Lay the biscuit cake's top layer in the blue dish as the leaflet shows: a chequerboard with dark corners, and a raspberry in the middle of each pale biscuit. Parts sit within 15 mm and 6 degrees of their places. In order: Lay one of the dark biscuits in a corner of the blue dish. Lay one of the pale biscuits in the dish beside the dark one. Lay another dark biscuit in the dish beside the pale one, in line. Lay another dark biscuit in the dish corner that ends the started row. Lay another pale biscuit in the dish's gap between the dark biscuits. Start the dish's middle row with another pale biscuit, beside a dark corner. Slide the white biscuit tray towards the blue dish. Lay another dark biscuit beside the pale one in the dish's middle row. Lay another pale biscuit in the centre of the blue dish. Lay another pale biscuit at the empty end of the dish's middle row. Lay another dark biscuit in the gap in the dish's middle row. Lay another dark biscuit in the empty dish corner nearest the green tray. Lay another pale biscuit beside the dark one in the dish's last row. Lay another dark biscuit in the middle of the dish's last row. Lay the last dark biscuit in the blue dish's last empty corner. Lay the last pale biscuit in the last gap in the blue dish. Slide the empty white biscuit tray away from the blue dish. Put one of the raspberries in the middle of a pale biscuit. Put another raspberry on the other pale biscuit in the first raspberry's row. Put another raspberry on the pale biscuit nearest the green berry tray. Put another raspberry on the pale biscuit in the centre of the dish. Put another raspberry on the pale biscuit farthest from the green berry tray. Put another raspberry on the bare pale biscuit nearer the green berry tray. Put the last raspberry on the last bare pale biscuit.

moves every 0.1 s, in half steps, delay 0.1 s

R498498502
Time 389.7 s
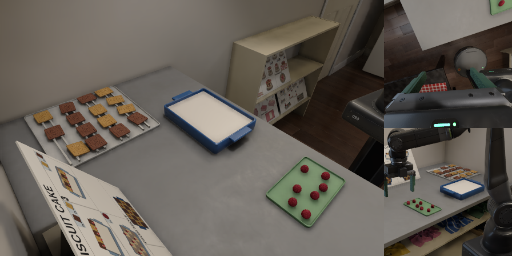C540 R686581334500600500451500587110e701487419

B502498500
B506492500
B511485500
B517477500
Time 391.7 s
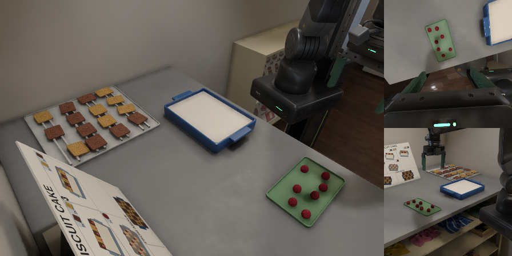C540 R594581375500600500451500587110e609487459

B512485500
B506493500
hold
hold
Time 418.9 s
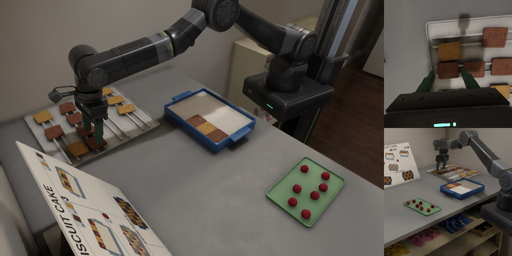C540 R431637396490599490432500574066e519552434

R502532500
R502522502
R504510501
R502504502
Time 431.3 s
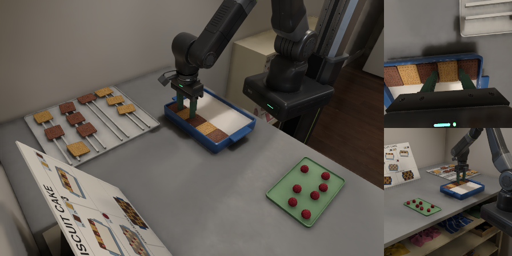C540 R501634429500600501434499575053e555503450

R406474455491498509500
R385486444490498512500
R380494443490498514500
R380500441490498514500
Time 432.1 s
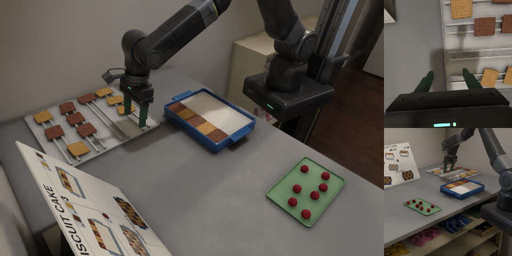C540 R457630407486598487432499573072e537520443

R380516443490498514500
R383518444490498512500
R393520447491498509500
R422520461493500507500
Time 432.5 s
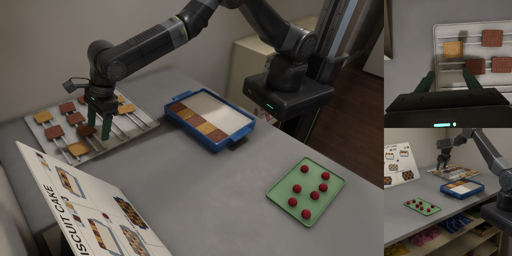C540 R429634393478595479430499572072e521547436

R450516475
R476506489
hold
hold
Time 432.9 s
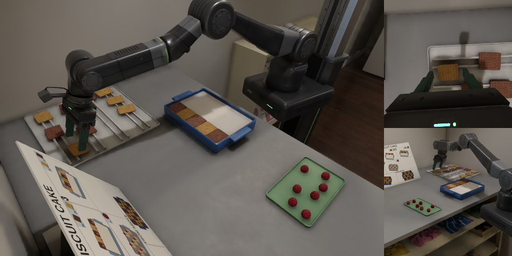C540 R419638388476594477431499572072e517557434

hold
R502512502500500502500
R505526503
R505528503500500502500
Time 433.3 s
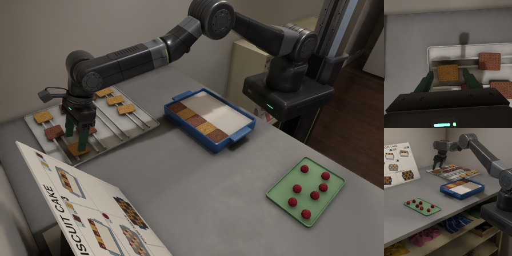C540 R419639389475594477431499572072e517557434

R502520502
R504512499
R502506500
R502500502
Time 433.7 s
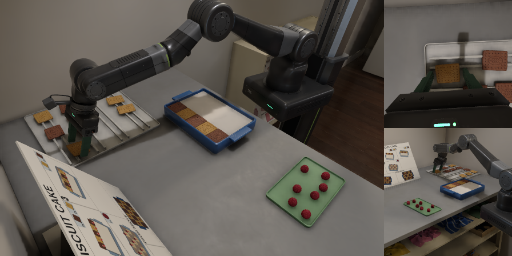C540 R420643389474594477431498572072e517558434

hold
hold
R502498502500500500485
hold
hold
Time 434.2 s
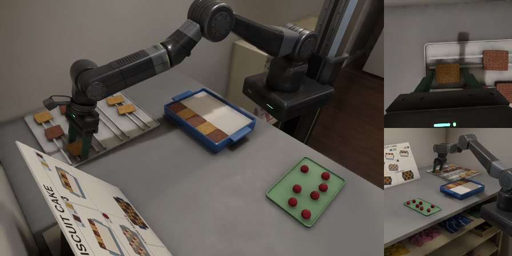C540 R420644389474594477431498572072e517558434

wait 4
R502498500500500500497
hold
hold
hold
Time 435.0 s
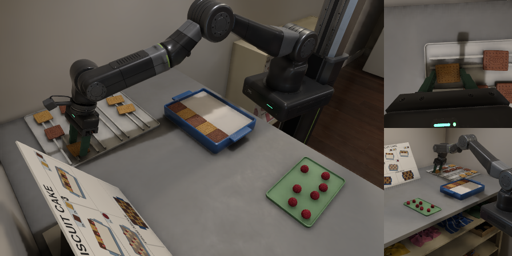C540 R420644389474594477431498572059e517558434

R504480501
R513460504500498500500
R548448509502484500500
R585450516504468499500
R610456518506458497500
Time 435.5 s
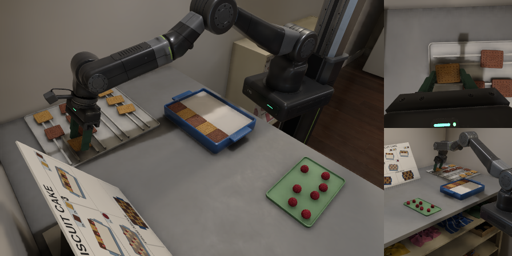C540 R424637389475594477427498569059e520550435

R620468521508452497500
R624478520508450497500
R625484522508450499500
R625488524508450499500
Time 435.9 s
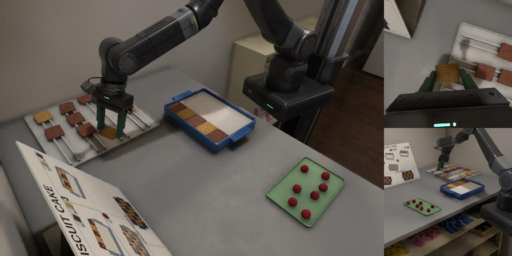C540 R451630394486596474407496536059e535524441

R625488522508448499500
R625490522508448499500
R625494524508450501500
R625496524508450501500
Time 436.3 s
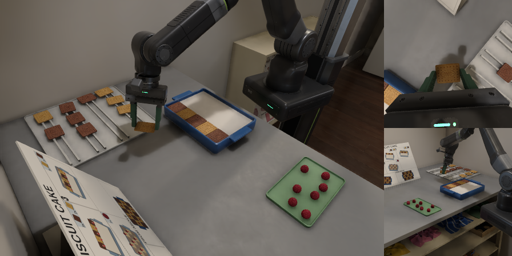C540 R478628399495597476400494499059e548511444

R623498524506450501500
R623500524507452503500
R623502522507454503500
R623504522507456503500
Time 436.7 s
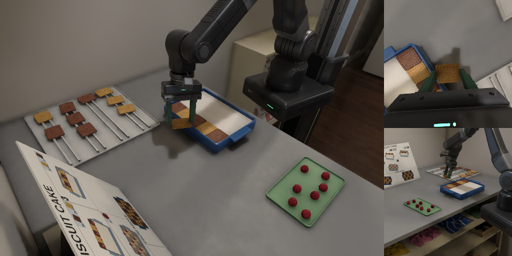C540 R504628404500598480407493464059e562501447

R621506525505458503500
R617510525505464503500
R608514522502470502500
R581514516502480500500
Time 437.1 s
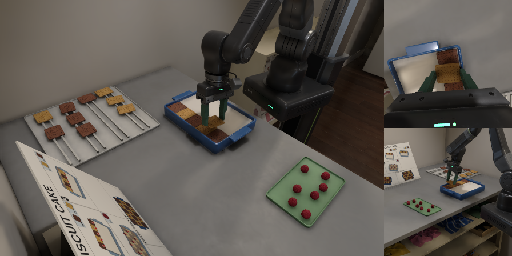C540 R529630409502599484422492438059e574496449

R550510511
R523506507500498500500
R508502503
hold
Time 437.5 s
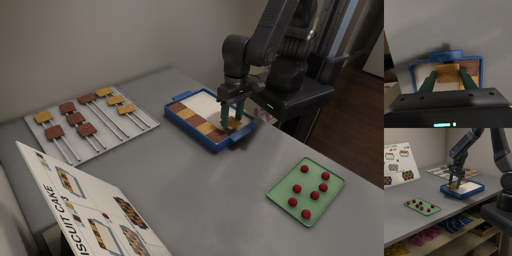C540 R539632411503599484426492433059e577495449

hold
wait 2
R498500502
hold
hold
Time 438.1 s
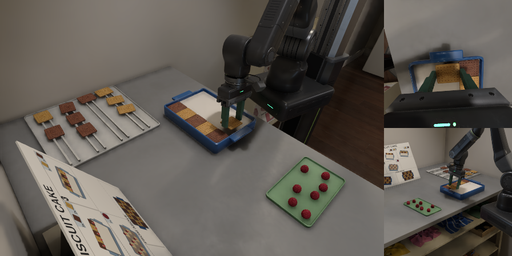C540 R539632411503599484426492433059e577495449

hold
R502510500
R504520499
R504522501
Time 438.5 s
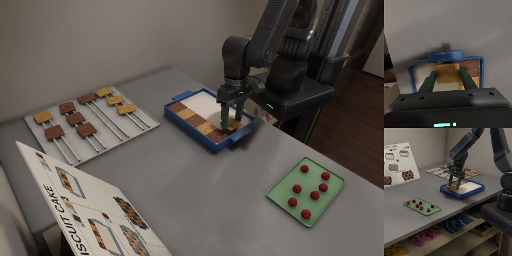C540 R539634411503599484426492433059e576496447

R502518502
hold
hold
hold
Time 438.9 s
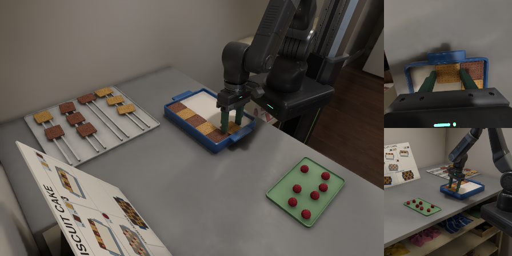C540 R539637411503599484426492433059e574497446

R500500502500500500506
hold
hold
hold
hold
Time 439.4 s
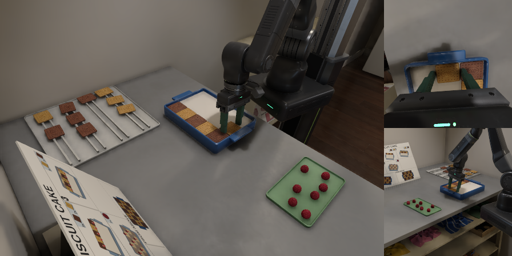C540 R539637411503599485426492433065e574497445

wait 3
R498478502
R488460504500500500460
R449458510502500500460
R407466516504500499460
R380478520506500501500
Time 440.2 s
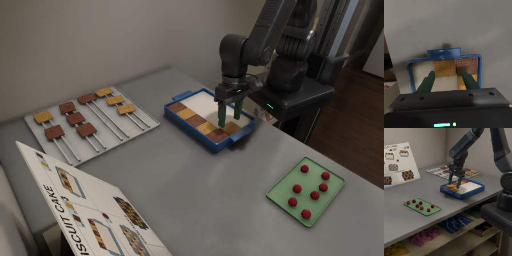C540 R532630412503599485426493433054e572496451

R374488521506502501469
R374494521507502503500
R374498521505500503500
R372502521505500503500
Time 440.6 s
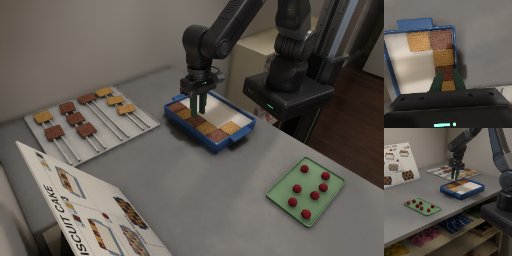C540 R504627416503599490426495433013e558502450

R372504521507500503500
R374506523507500503500
R376506522506500501500
R374508521504500501500
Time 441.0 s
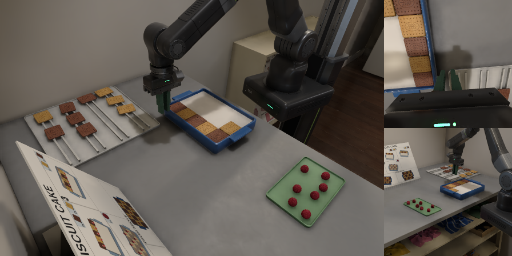C540 R480628420502600493426497433013e546510449

R373510519505502503500
R376512520505502503500
R376514520505500503500
R378516520505500503500
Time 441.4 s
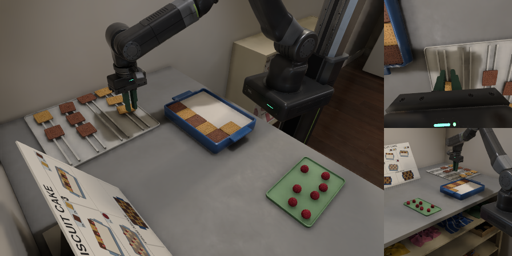C540 R452630424501600497425499434013e529525448

R387518519
R417514514502500502500
R449510508
R476502502
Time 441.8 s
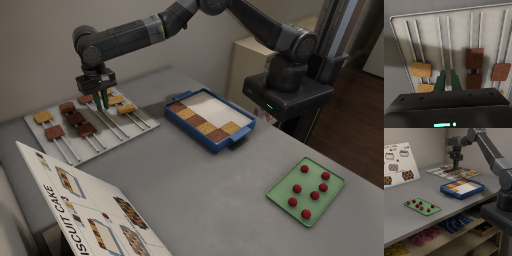C540 R429634428501600500425501434013e515546448

hold
hold
hold
hold
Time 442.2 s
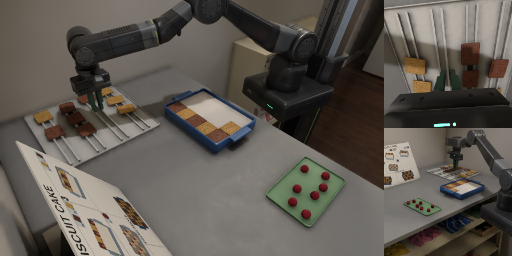C540 R426635428500600500425500434013e513550448

hold
hold
R504498497
hold
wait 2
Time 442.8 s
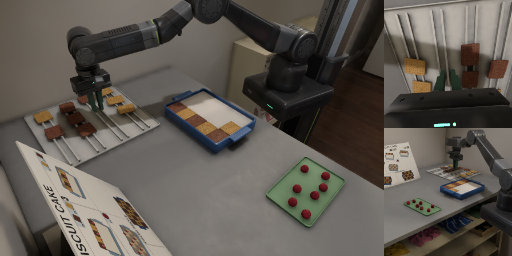C540 R426635428500600500425500434013e513550448

R504512501
R506528501
R506536501
R504534501
R502526502
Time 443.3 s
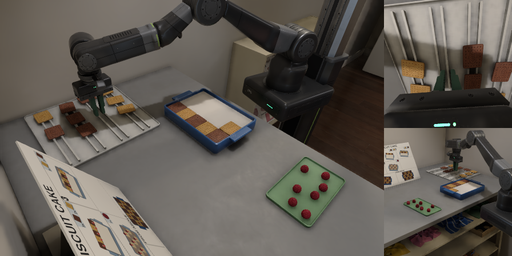C540 R426641428500600500425500434013e512552448

R502518500
R502508500
R502504500
hold
